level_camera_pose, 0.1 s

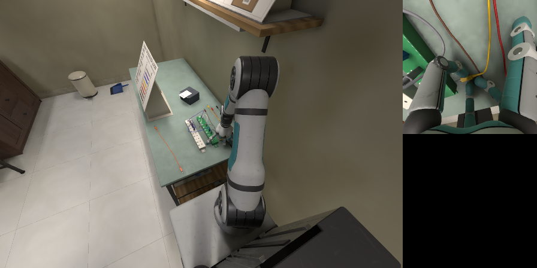R 139 776 573, -1 100 0, 59 0 -81, 19, tips 0 -18 133, 103 -33 137, 10 14 133, -10 14 132, -99 -32 140. Base. Head -25 51. Camera 780, 0 78 63, 100 0 0
R535694393499600500559500419019t500500500i500500500m500500500r500500500l500500500 B500500500 E500500

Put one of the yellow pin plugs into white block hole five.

R535694393500600500553500415018t500501499i499500501m499499499l496499497
